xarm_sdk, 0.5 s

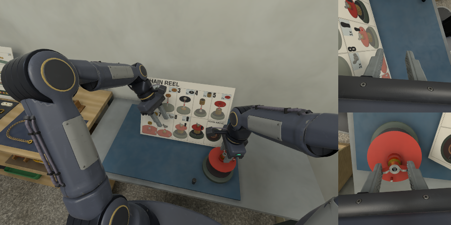R 393 -100 152, 0 1 -100, 95 31 0, 42. L 451 176 192, -13 -48 -86, -96 26 0, 38. Base. Camera 48 24 728, 63 19 -75, 29 -96 0
right.set_servo_cartesian([392.7, -100.3, 151.8, 179.9, -0.3, 107.9])
right.set_gripper_position(324)
left.set_servo_cartesian([451.1, 176.3, 191.6, 179.9, -30.2, -105.2])
left.set_gripper_position(291)
base.move(0.0, 0.0, 0.0)

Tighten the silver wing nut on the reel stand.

right.set_servo_cartesian([392.3, -100.2, 152.1, 180.1, -0.1, 43.7])
right.set_gripper_position(239)
left.set_servo_cartesian([451.2, 176.3, 191.6, 179.9, -30.1, -105.2])
